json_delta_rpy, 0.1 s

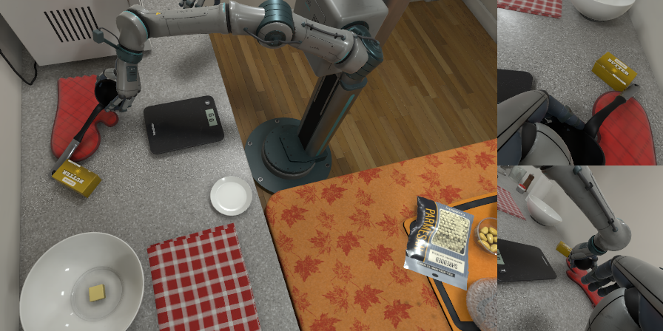R 458 -70 171, 29 19 -94, 78 52 35, 93, tips 15 -10 122, 21 103 119, 4 105 123, -13 105 119, -28 102 98. L 787 95 101, 72 -24 -65, 14 -87 47, 57, tips 15 -13 122, 21 -84 123, 5 -85 123, -12 -79 120, -28 -81 107. Camera 635 725 849, -20 -38 -90, -95 31 8

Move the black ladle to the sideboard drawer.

{"left": {"position": {"x": -4.0, "y": 2.2, "z": -0.4}, "rotation": {"roll": 0.7, "pitch": 0.6, "yaw": 1.1}, "grip": 0.45}}
